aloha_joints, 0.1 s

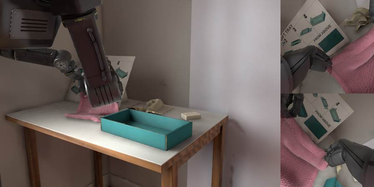R joints 21 -1 -44 88 -13 -67 39, 530 50 835, 14 3 -99, 98 15 15, 0, tips 14 40 101, 18 52 106, 3 52 106, -11 44 102, -23 46 92. L joints 44 52 -72 103 22 -56 67, 534 229 837, 6 0 -100, -100 -2 -6, 0, tips 19 -41 101, 19 -52 106, 7 -46 105, -10 -42 103, -23 -44 92. Torso joints 769. Base. Camera -332 -656 1082, 82 53 -20, 54 -84 -1
[0.774, 0.913, -1.254, 1.799, 0.379, -0.978, 1.162, 0.00, 0.019, -0.041, 0.101, 0.019, -0.052, 0.106, 0.007, -0.046, 0.105, -0.010, -0.042, 0.103, -0.023, -0.044, 0.092, 0.375, -0.016, -0.763, 1.543, -0.221, -1.177, 0.679, 0.00, 0.014, 0.040, 0.101, 0.018, 0.052, 0.106, 0.003, 0.052, 0.106, -0.011, 0.044, 0.102, -0.023, 0.046, 0.092, 0.769, 0.000, 0.000, 0.000]

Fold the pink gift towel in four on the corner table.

[0.740, 0.892, -1.268, 1.752, 0.338, -0.937, 1.177, 0.00, 0.020, -0.074, 0.075, 0.016, -0.022, 0.091, 0.004, -0.034, 0.098, -0.010, -0.043, 0.102, -0.023, -0.044, 0.092, 0.393, -0.024, -0.790, 1.462, -0.220, -1.175, 0.736, 0.00, 0.019, 0.072, 0.076, 0.016, 0.025, 0.092, 0.004, 0.037, 0.098, -0.011, 0.044, 0.102, -0.023, 0.046, 0.092, 0.768, 0.000, 0.000, 0.000]
